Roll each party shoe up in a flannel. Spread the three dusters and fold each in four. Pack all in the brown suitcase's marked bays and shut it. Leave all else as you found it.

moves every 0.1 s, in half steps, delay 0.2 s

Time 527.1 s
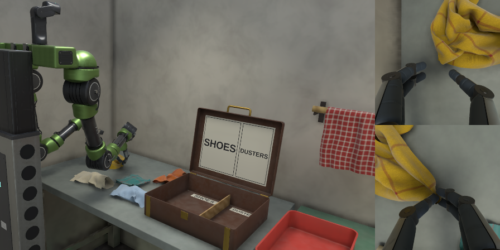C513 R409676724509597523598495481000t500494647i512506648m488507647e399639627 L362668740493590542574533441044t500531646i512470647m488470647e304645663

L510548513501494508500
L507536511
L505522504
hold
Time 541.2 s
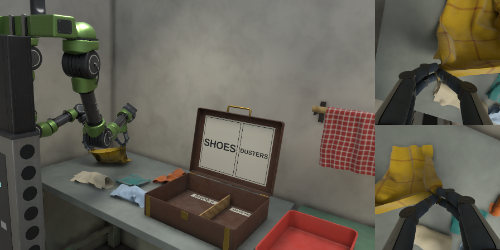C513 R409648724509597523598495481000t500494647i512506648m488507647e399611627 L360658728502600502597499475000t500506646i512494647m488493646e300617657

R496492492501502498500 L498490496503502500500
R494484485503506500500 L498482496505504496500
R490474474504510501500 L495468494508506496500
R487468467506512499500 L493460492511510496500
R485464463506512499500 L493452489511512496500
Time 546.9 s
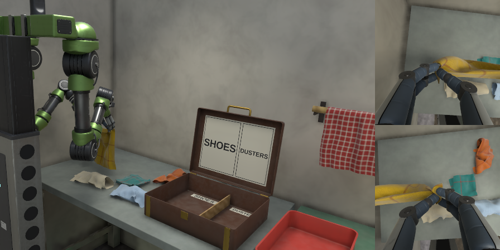C513 R396616694524591533581500442000t500494647i512506648m488507647e391617596 L355616723524591533581500441000t500506646i512494647m488493646e298617653

R513516513 L511516516
R520524520498500503500 L514524524499500502500
R523528526 L516528528498500503500
R524532528496500502500 L520532530496500505500
R527536531495500504500 L524534534495500504500
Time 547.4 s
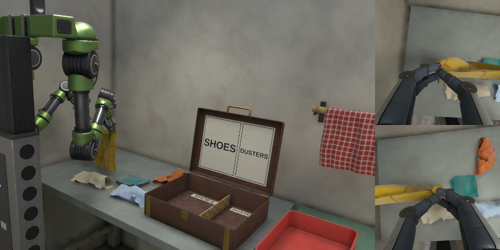C513 R398619696523592533581500442000t500494647i512506648m488507647e391617597 L357619726524591533581500441000t500506646i512494647m488493646e299617654

R527536534494500505500 L526536535494500505500
R529538538492500507500 L527540536494500505500
R531542539492500507500 L529540540492500507500
R531542539492500507500 L531542542492500507500
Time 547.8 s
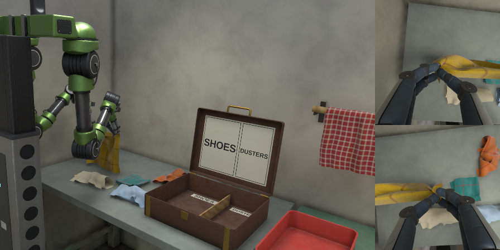C513 R403625701521593530581500442000t500494647i512506648m488507647e392617601 L361625732521593530581500441000t500506646i512494647m488493646e301617659

R531544539492500507500 L530542543492500507500
R529544540491500505500 L529542540491500505500
R529542540491500505500 L528542539491500505500
R529542538491500505500 L529542538489500507500
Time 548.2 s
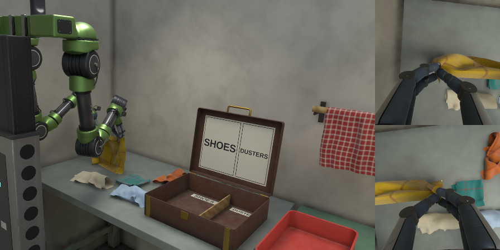C513 R408632708517595525581501442000t500494647i512506648m488507647e394616608 L366632739517595525581500441000t500506646i512494647m488493646e305617667

R527540536492500507500 L527540536492500507500
R527538534492500507500 L526538535492500507500
R526534532492500507500 L523534533492500507500
R522532530492500507500 L522532530492500507500
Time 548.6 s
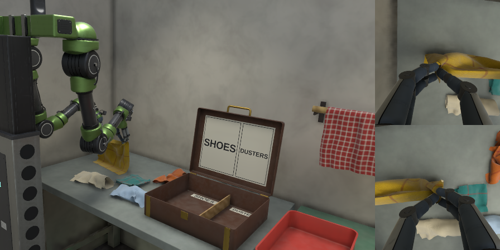C513 R413640715513597519581500442000t500494647i512506648m488507647e397614616 L371640746514597519581500441000t500506646i512494647m488493646e310615675

R520528526494502505500 L519528525494500505500
R517524521495500504500 L517522521495500504500
R510514510496500502500 L510514513
hold
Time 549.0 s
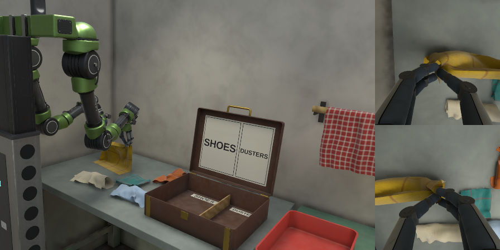C513 R417646721509599514581501441000t500494647i512506648m488507647e400612623 L375646752510599514581500441000t500506646i512494647m488493646e314613681

R501500498
L500498497500500500500
hold
hold
